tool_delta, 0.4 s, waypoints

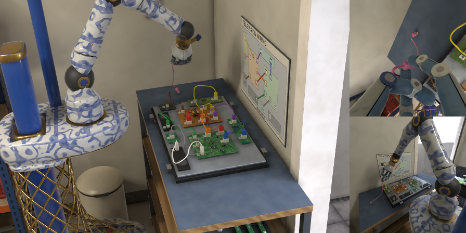R -33 833 1986, -13 77 62, 10 63 -77, 19, tips 0 28 102, 12 2 148, -11 2 148. Base. Camera 1053, -3 49 87, 100 6 0

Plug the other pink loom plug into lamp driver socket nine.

R501509501503500500485t500500499i487496494m512499495 B500500500
